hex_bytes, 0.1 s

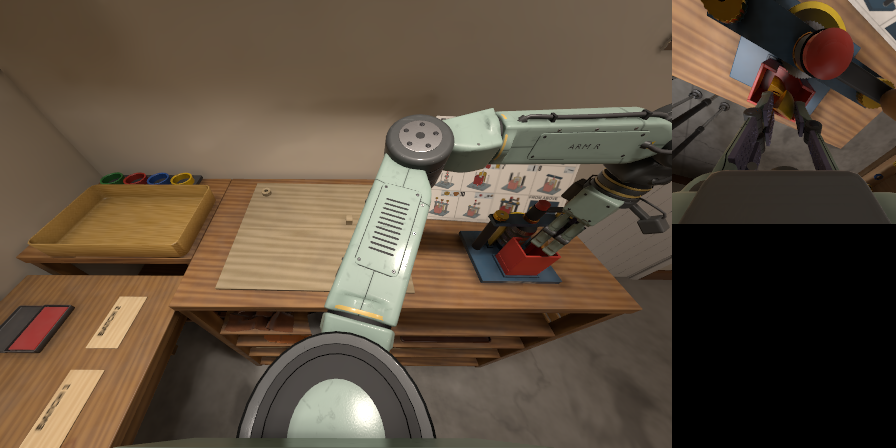R 480 398 302, -1 100 0, 89 0 46, 26. Base. Head 0 49. Camera 1335, 0 75 66, 100 0 0

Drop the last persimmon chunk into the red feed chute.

8047FE813800800800CC7800800800800800
